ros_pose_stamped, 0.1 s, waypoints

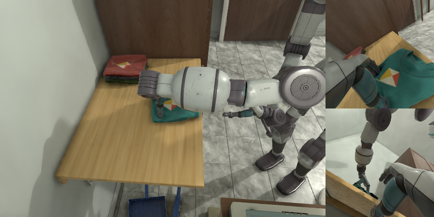R 462 -198 768, 82 -57 -9, 7 -5 100, 89, tips 21 3 153, 30 113 155, 6 113 155. L 732 -339 806, 1 -1 -100, 45 89 -1, 88, tips 21 -2 153, 30 -110 155, 6 -111 154. Base. Camera 1006 279 1491, -29 -63 -72, -87 49 -7
right_pose: {position: {x: 0.4615, y: -0.1976, z: 0.7681}, orientation: {x: 0.654, y: 0.340, z: 0.312, w: 0.599}}
right_gripper: {position: 0.0895}
right_thumb: {thumb_x: 0.0209, thumb_y: 0.0032, thumb_z: 0.1531}
right_index: {index_x: 0.0300, index_y: 0.1129, index_z: 0.1545}
right_middle: {middle_x: 0.0056, middle_y: 0.1132, middle_z: 0.1545}
left_pose: {position: {x: 0.7322, y: -0.3389, z: 0.8063}, orientation: {x: 0.230, y: 0.973, z: -0.005, w: 0.005}}
left_gripper: {position: 0.0882}
left_thumb: {thumb_x: 0.0207, thumb_y: -0.0018, thumb_z: 0.1531}
left_index: {index_x: 0.0298, index_y: -0.1099, index_z: 0.1546}
left_middle: {middle_x: 0.0057, middle_y: -0.1110, middle_z: 0.1541}
base: {forward: 0.0000, left: 0.0000, turn_left: 0.000}

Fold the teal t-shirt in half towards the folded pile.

right_pose: {position: {x: 0.4616, y: -0.1978, z: 0.7681}, orientation: {x: 0.656, y: 0.341, z: 0.311, w: 0.598}}
right_gripper: {position: 0.0898}
right_thumb: {thumb_x: 0.0209, thumb_y: 0.0029, thumb_z: 0.1531}
right_index: {index_x: 0.0299, index_y: 0.1131, index_z: 0.1545}
right_middle: {middle_x: 0.0056, middle_y: 0.1133, middle_z: 0.1546}
left_pose: {position: {x: 0.7030, y: -0.3398, z: 0.8013}, orientation: {x: 0.274, y: 0.962, z: -0.001, w: 0.003}}
left_gripper: {position: 0.0879}
left_thumb: {thumb_x: 0.0210, thumb_y: -0.0043, thumb_z: 0.1537}
left_index: {index_x: 0.0302, index_y: -0.1108, index_z: 0.1546}
left_middle: {middle_x: 0.0060, middle_y: -0.1121, middle_z: 0.1546}
base: {forward: 0.0000, left: -0.0001, turn_left: 0.000}
